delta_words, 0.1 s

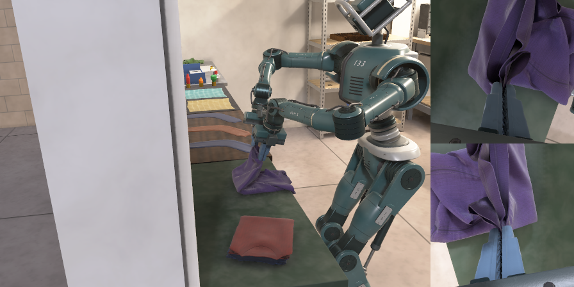R 126 609 1665, -19 95 -26, -97 -23 -11, 3. L 140 608 1517, -26 94 20, 96 23 19, 3. Base. Camera 1555, -2 34 94, 100 5 0

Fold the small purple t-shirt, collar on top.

R left 2 down 1 tipaway 0 close 3 L left 2 down 1 tipaway 0 close 3 B475501500
